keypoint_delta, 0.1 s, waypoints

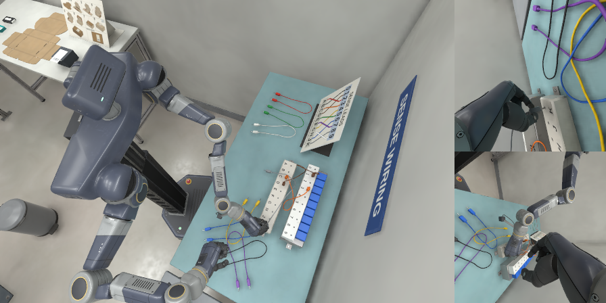R -116 915 52, 57 82 4, -7 0 100, 14, tips 15 26 124, 15 68 125, 6 43 74, -10 40 66, -22 39 59. L 36 1145 186, 76 62 20, -24 -1 97, 2, tips 16 -35 124, 16 -58 125, 7 -45 63, -10 -43 56, -22 -42 51. Base. Camera 1222, -11 89 44, 99 12 0

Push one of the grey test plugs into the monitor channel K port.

R501499500500500496499500505t500500500i500500500m500500499r500500500l500500500 L500504500501500496499500504t500490497i502510496r500501500l501500500 B500500500
